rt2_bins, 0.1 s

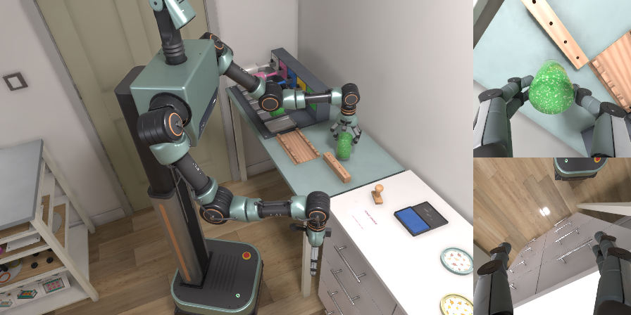R 508 -246 931, 0 0 -100, 0 100 0, 126, tips 0 -75 146, 12 74 147, -12 74 147. L 611 332 957, 1 2 -100, -97 24 -1, 53, tips 0 36 145, 12 -35 146, -12 -35 146. Base. Camera 497 -931 1976, -22 71 -66, 97 21 -10

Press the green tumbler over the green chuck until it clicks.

0 128 128 128 128 128 128 0 128 128 128 128 128 128 128 128 128 121 133 132 139 121 124 177 128 128 128 128 128 128 128 128 128 128 128 128
